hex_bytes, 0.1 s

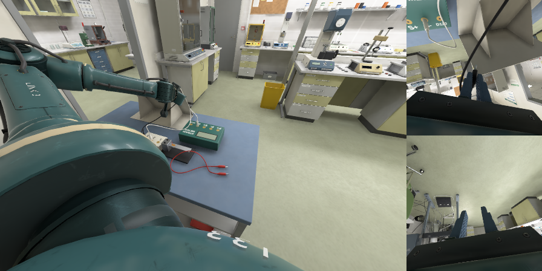R 601 247 -82, 62 78 2, -4 0 100, 32. L -130 271 631, 1 44 90, -85 -48 24, 11. Base. Head 46 40. Camera 536, 0 64 77, 100 0 0

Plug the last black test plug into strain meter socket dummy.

800800800800800800B6881E78E84C821853723FFF800800800800800
